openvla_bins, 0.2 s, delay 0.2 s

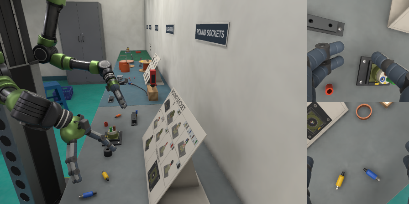R -175 180 586, 51 86 8, -52 38 -77, 126, tips 0 -75 146, 12 74 147, -12 74 147. L -161 18 1039, 43 89 12, 18 5 -98, 38, tips 0 28 145, 12 -27 146, -12 -27 146. Base. Camera 531, 0 -93 -37

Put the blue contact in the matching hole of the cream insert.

128 128 128 128 128 128 255 128 128 128 128 128 128 128 128 128 139 123 152 147 126 150 78 128 128 128 128 128 128 128 128 128 128 128 128
